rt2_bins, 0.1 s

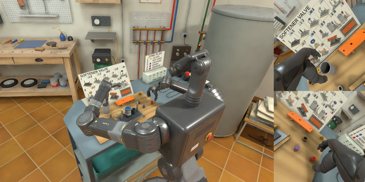R 490 -249 80, 0 0 -100, 100 4 0, 55, tips 15 11 125, 24 81 126, 7 82 126, -10 41 66, -22 39 59. L 618 110 123, 0 0 -100, -98 18 0, 72, tips 15 -3 124, 24 -90 126, 6 -90 125, -10 -41 66, -21 -39 59. Base. Camera -308 538 908, 65 -51 -57, -60 -80 3

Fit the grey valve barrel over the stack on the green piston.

0 128 128 128 128 128 128 109 128 128 128 128 128 128 128 128 128 128 128 128 128 128 128 128 128 121 128 128 128 75 128 126 128 128 129 128 128 131 128 128 128 128 128 128 128 128 128 128
